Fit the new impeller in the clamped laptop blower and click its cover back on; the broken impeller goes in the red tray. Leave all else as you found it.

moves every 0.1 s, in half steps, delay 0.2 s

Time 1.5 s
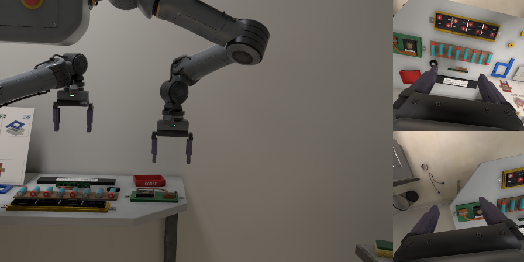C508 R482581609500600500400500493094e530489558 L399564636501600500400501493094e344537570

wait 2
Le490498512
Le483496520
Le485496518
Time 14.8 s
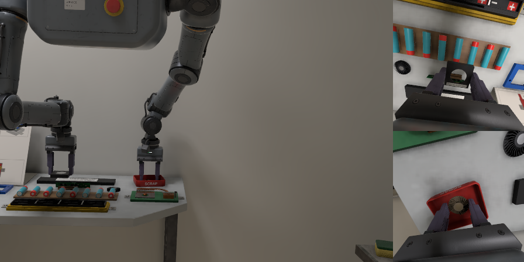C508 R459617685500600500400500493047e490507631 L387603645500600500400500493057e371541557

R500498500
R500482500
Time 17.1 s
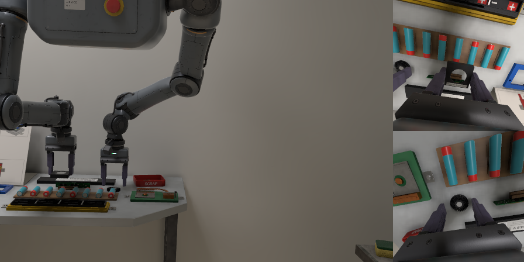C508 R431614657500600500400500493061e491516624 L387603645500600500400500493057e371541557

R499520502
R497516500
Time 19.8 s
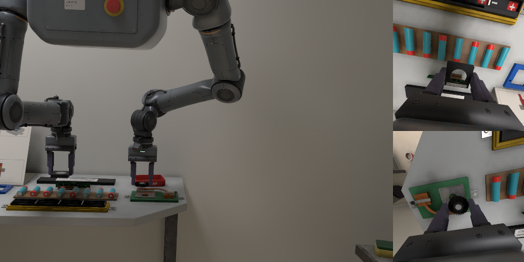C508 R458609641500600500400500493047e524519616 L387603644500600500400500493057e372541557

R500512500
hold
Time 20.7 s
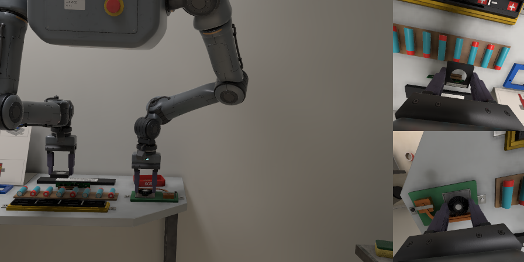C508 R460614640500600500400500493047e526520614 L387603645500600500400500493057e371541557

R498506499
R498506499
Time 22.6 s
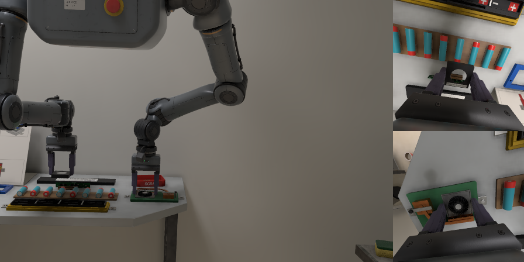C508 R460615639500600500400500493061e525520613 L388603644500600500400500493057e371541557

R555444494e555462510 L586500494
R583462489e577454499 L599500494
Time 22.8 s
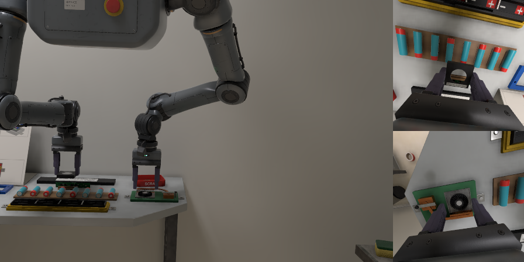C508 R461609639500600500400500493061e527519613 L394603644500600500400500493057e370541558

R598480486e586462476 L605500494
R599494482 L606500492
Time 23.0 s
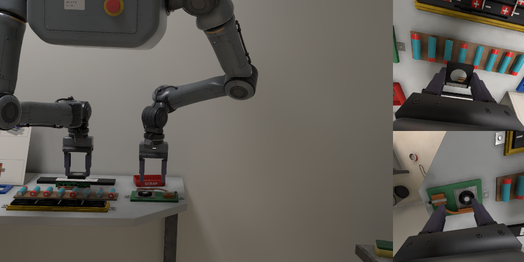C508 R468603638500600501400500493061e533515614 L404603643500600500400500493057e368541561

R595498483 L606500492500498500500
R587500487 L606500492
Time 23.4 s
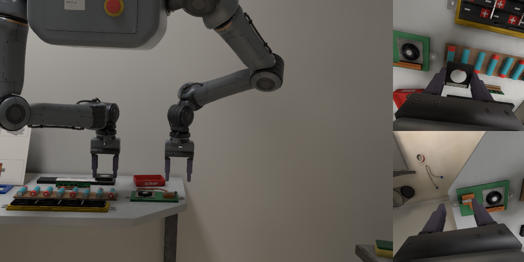C508 R490601635500600500400500493061e551508606 L428603641499600500400499492057e371543572

R550500493 L592502494
R538500495 L580508495
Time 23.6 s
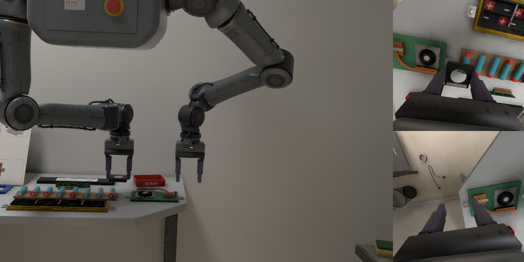C508 R498602633500600500400500493061e557505601 L440604641499600500400499492057e375543577

R525502495 L566514496
R513502498 L552520497
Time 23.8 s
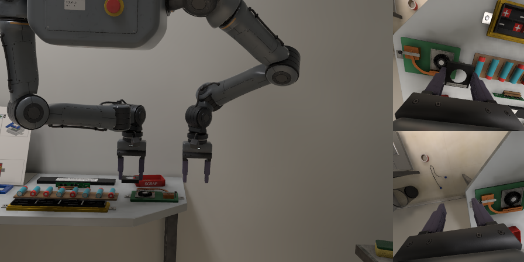C508 R503601633500600500400500493061e561503598 L449604640500600500400500492057e381542581

L535526498
L517526499
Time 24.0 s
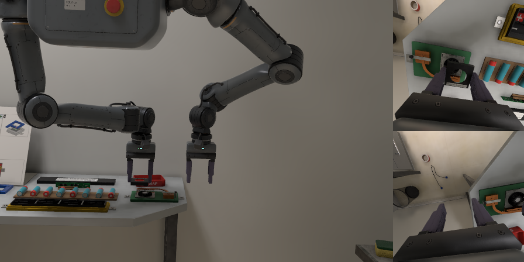C508 R505602632500600500400500493061e563502596 L456606639500600500400500492057e387542583

L506520500
L500510500
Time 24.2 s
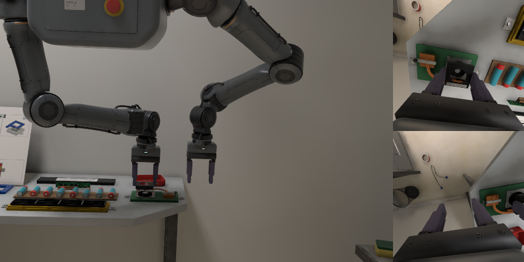C508 R506602632500600500400500493061e563501596 L460609639500600500400500492057e391541584

hold
hold
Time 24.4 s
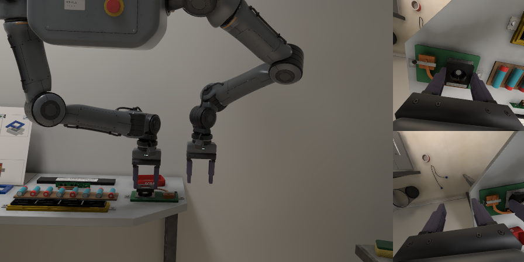C508 R505602632500600500400500493061e563501596 L460611639500600500400500492057e393541583

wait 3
R502498501
hold
hold
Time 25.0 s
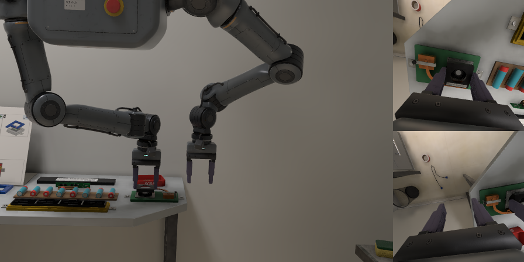C508 R505602632500600500400500493061e563501596 L460611639500600500400500492057e393541583

hold
L500508500
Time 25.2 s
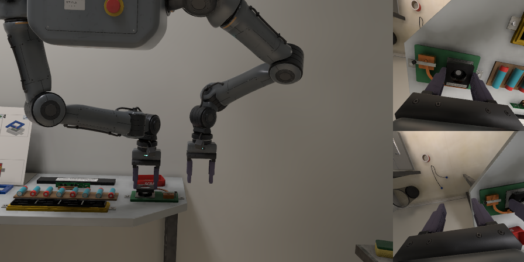C508 R506601632500600500400500493061e563501596 L460611639500600500400500492057e393541583

L500516500
L500516500
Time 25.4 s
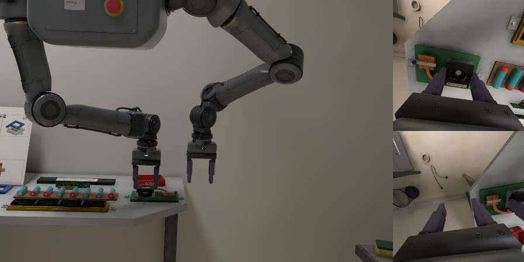C508 R506601632500600500400500493061e563501596 L460611639500600500400500492057e393541583

L499512502
L499508502
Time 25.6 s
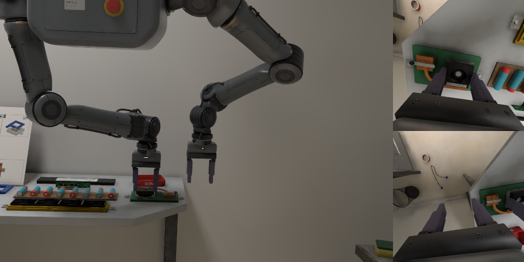C508 R506601632500600500400500493061e563501596 L460613639500600500400500492057e393541583

L500508503
L500512500
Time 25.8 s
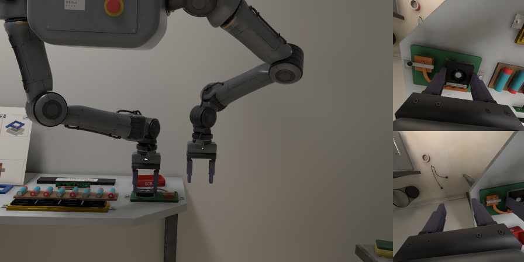C508 R506601632500600500400500493061e563501596 L460614639500600500400500492057e394541583

L500514500
L498518499
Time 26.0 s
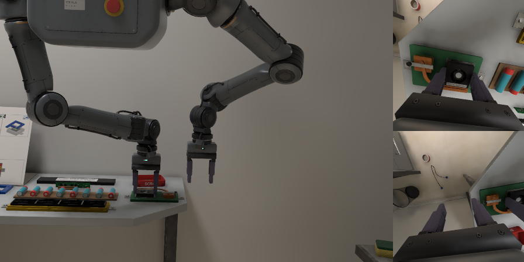C508 R506601632500600500400500493061e563501596 L460615639500600500400500492057e394541583

L498522499
L499524502
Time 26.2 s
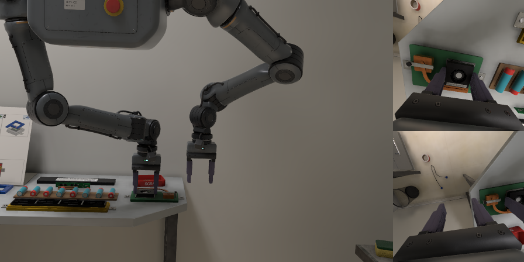C508 R505601632500600500400500493061e563501596 L460615639500600500400500492057e395540583

hold
L498518499
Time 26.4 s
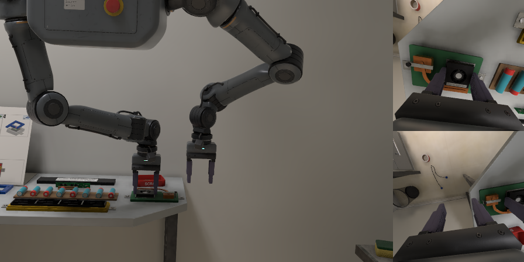C508 R505602632500600500400500493061e563501596 L460615639500600499400500492057e395540583

L498510499
L498504499
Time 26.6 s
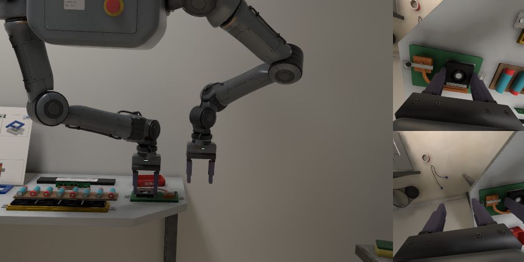C508 R505602632500600500400500493061e563501596 L460615639500600499400500492057e395540583

L500498500
R500500500 L500496500
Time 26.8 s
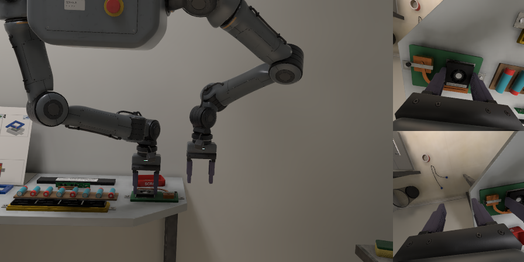C508 R506602632500600500400500493061e563501596 L460615639500600500400500492057e394541583

hold
hold
L500500500
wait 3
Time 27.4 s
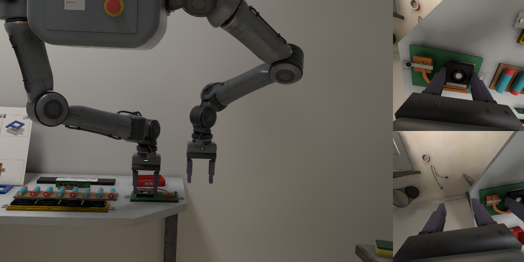C508 R506602632500600500400500493061e563501596 L460615639500600500400500492057e394540583

L500500500500500500517
hold
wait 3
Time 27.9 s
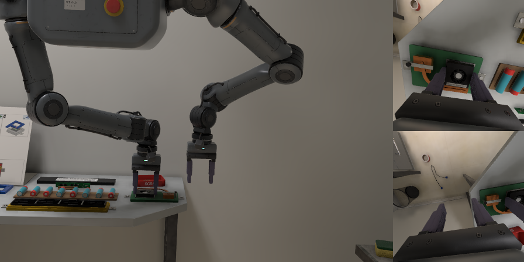C508 R506602632500600500400500493061e563501596 L460615639500600499400500492061e394540583

hold
L500494500
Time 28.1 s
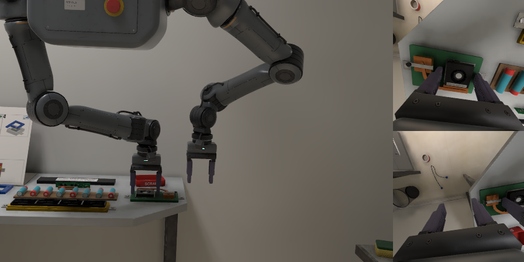C508 R506602632500600500400500493061e563501596 L460615639500600500400500492074e394540583

L498476499
L497456500
L492442501
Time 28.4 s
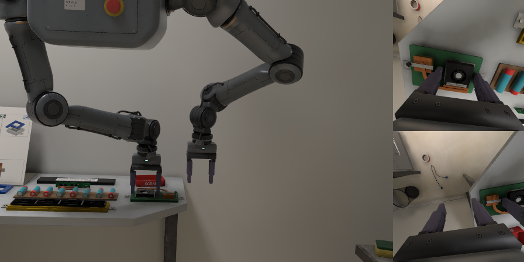C508 R506602632500600500400500493061e563501596 L460615639500600500400500492074e394540583

L486434498
L471436497
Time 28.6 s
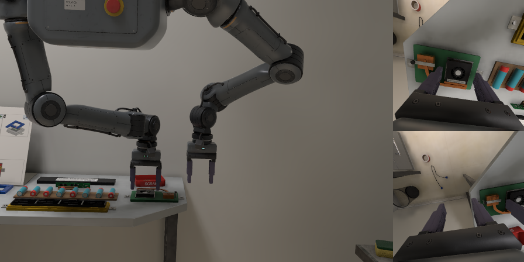C508 R506602632500600500400500493061e563501596 L460610639500600500400500492074e392541583

L463444495
L460454495
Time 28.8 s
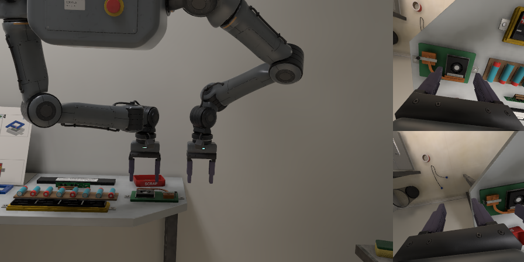C508 R506602632500600500400500493061e563501596 L458602639500600500400500493074e389541584

L464464496
L470472498
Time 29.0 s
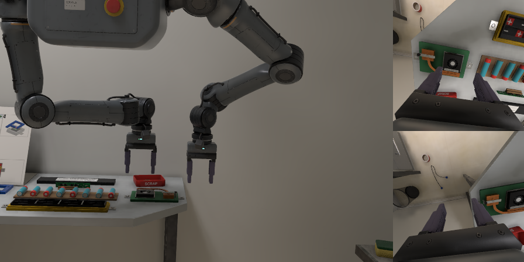C508 R506602632500600500400500493061e563501596 L454596639500600500400500492074e384542585

L479480498
L488492498
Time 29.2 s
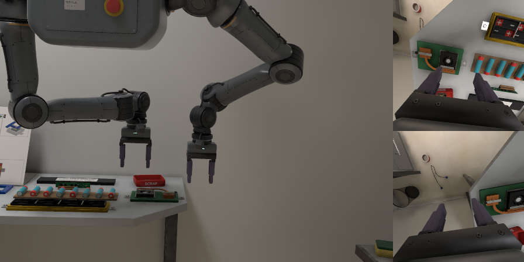C508 R506602632500600500400500493061e563501596 L450592638500600500400500492074e379542585

hold
hold
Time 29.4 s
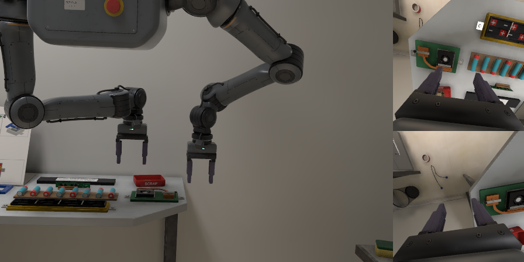C508 R506602632500600500400500493061e563501596 L447589638500600500400500492074e377542585

hold
hold
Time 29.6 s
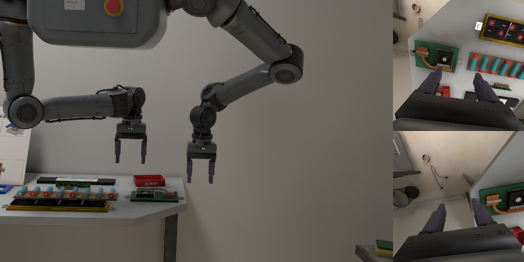C508 R506602632500600500400500493061e563501596 L447589638500600500400500492074e377542585

hold
hold
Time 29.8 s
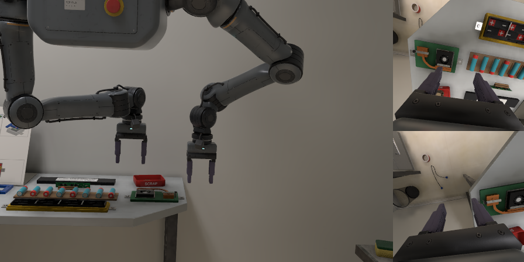C508 R506602632500600500400500493061e563501596 L447589638500600500400500492074e377542585

hold
hold
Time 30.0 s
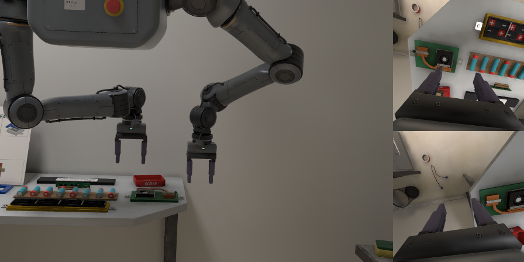C508 R506602632500600500400500493061e563501596 L447589638500600500400500492074e377542585

hold
hold
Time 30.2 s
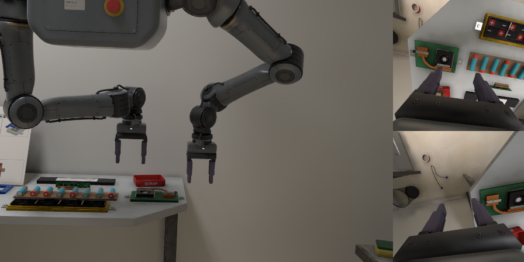C508 R506602632500600500400500493061e563501596 L447589638500600500400500492074e377542585

done
